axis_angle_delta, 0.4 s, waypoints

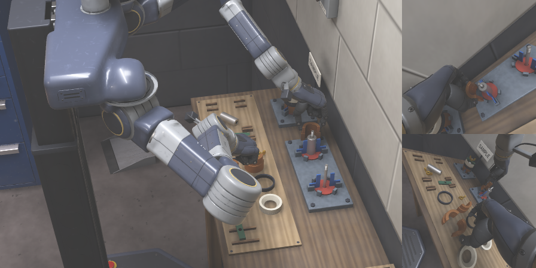R 338 -66 79, -4 6 -100, 82 57 0, 36, tips 15 12 124, 14 82 126, 7 44 74, -10 40 66, -21 39 59. L 572 50 86, 0 -4 -100, -99 10 0, 23, tips 15 -20 124, 14 -72 125, 7 -45 63, -10 -43 56, -22 -42 51. Base. Camera 112 -1357 1299, 8 76 -64, 99 -14 -5

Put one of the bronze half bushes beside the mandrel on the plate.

right position: 0.0 0.0 0.0; rotation: 0.98 -0.12 0.16 0.1; thumb: 0.0 0.0 0.0; index: 0.0 0.0 0.0; middle: 0.0 -0.1 -0.1; ring: 0.0 0.0 0.0; little: 0.0 0.0 0.0
left position: -0.5 -1.3 -0.5; rotation: 0.01 0.01 1.00 5.5; gripper: 0.8; thumb: 0.3 -3.1 -0.9; index: 0.5 2.9 -1.0; middle: 0.0 0.0 0.0; ring: 0.0 0.1 0.0; little: 0.0 0.0 0.0
base: 0.0 0.0 0.0
